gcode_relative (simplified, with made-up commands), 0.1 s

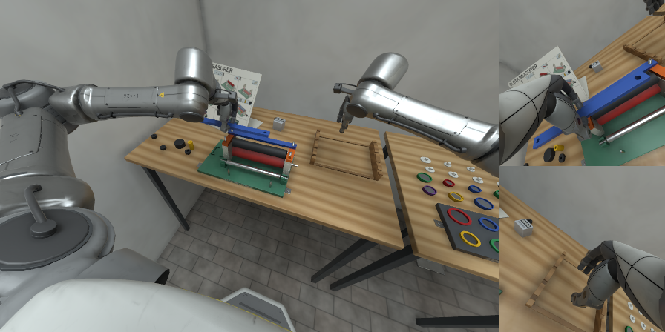R 758 -97 183, 0 0 -100, 100 0 0, 50, tips 13 18 134, 25 84 135, 6 84 135, -11 84 131. L 576 269 202, 0 -1 -100, -100 -2 0, 8, tips 17 -33 122, 19 -66 123, 7 -48 68, -11 -46 60. Base. Camera 131 30 543, 64 24 -73, 35 -94 0

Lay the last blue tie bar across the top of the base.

T1 G91 G1 X0.0 Y-0.3 Z0.0 A0.0 B0.0 C0.0 S49.6
T2 G91 G1 X3.8 Y-21.7 Z-3.6 A0.0 B0.0 C0.0 S0.0
